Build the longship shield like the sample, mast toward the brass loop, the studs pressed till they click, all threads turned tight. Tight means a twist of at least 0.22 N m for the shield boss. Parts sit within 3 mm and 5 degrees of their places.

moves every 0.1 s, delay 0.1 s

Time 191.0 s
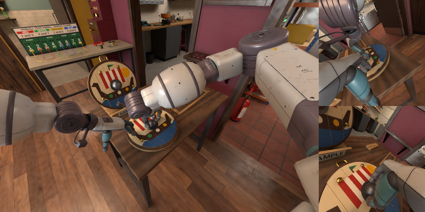C541 R491627359501600499548500588051t520522653i530592655m506595655e583529346 L453619329501600501422501438119t521514652i530370654m506375656e357512244 E477541

R499471500t501488500i500512500 L454479502
R498460500500501500500t500495500i500504500 L447485502
R499457499t500499500e506479496 L447489501499499500500e484507465
R500453501500502500500e506475495 L447486502e487504467
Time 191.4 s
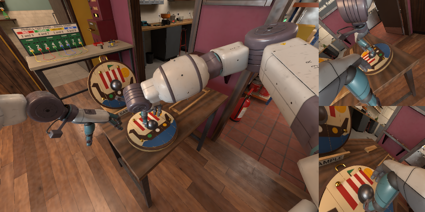C541 R491615359501600499549500587077t521509653i530606655m506606655e585522345 L435612330500600501422501437119t521514652i530370654m506370655e349516229 E477541

R500454500e506477495 L448485502
R501462500e503481495 L448486502499499500500
R500472500500501500500 L447486503
R500487500 L448489501
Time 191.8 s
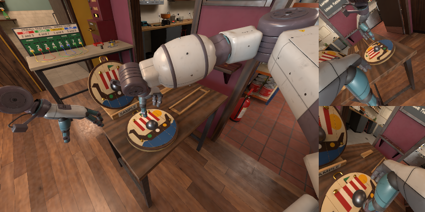C541 R491598359501600500551500586076t521510653i530606655m506606655e587514343 L413605331501600501423501436119t521514652i530370654m506370655e345519217 E477541

L452485503
L462490501
L473493501500499501500
L486496501
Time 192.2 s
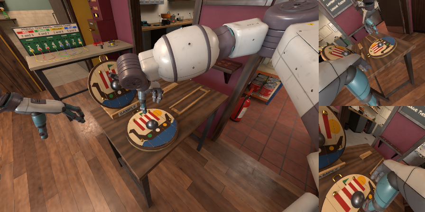C541 R491595359501600499551500586076t521510653i530606655m506606655e588513342 L395600331501600501423501436119t521514652i530370654m506370655e343520211 E477541

hold
hold
hold
hold
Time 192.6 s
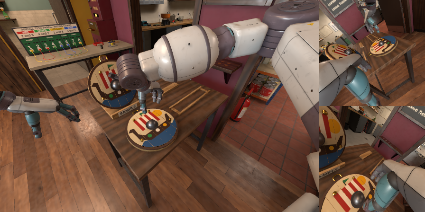C541 R491595359501600499551500586076t521510653i530606655m506606655e588513342 L393599331500600501423500436119t521514652i530370654m506370655e343520211 E477541

hold
R500499499
hold
R500500499
hold
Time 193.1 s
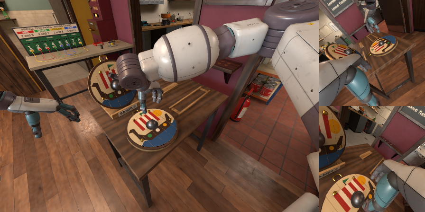C541 R491594359501600499551500586076t521510653i530606655m506606655e588513342 L393599331500600501423500436119t521514652i530370654m506370655e343520211 E477541

hold
hold
hold
hold
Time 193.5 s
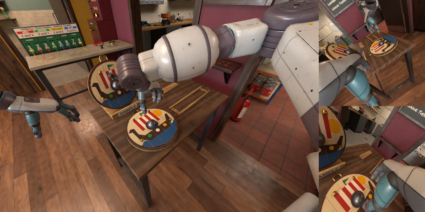C541 R491595359501600499551500586076t521510653i530606655m506606655e588513342 L393599331500600501423500436119t521514652i530370654m506370655e343520211 E477541

hold
hold
hold
hold
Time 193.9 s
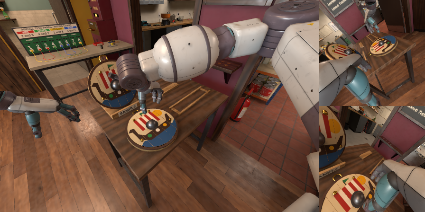C541 R491595359501600499551500586076t521510653i530606655m506606655e588513342 L393599331500600501423500436119t521514652i530370654m506370655e343520211 E477541

done
